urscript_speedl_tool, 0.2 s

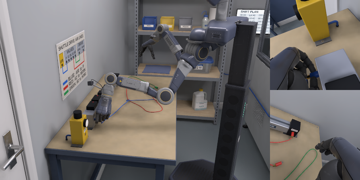R 85 498 1852, 0 100 0, -85 0 53, 96, tips 15 -12 123, 21 106 124, 4 106 125, -13 107 122, -28 104 102. L -204 690 1238, -28 94 18, 3 -18 98, 0, tips 14 -37 105, 18 -59 108, 6 -45 63, -10 -43 55, -22 -42 51. Base. Camera 725, 0 38 92, 100 0 0

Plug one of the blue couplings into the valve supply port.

speedl(in_tool([-0.002, -0.001, -0.001, 0.00, 0.00, 0.00]), a=5) # right
rq_move(0) # right
set_thumb([0.000, 0.000, 0.000]) # right
set_index([0.000, 0.000, 0.000]) # right
set_middle([0.000, 0.000, 0.000]) # right
set_ring([0.000, 0.000, 0.000]) # right
set_little([0.000, 0.000, 0.000]) # right
speedl(in_tool([0.007, 0.000, 0.005, -0.02, 0.01, 0.04]), a=5) # left
rq_move(255) # left
set_thumb([0.000, 0.000, 0.000]) # left
set_index([0.000, 0.000, 0.000]) # left
set_middle([0.000, 0.000, 0.000]) # left
set_ring([0.000, 0.000, 0.000]) # left
set_little([0.000, 0.000, 0.000]) # left
set_base([0.000, 0.000, 0.00])
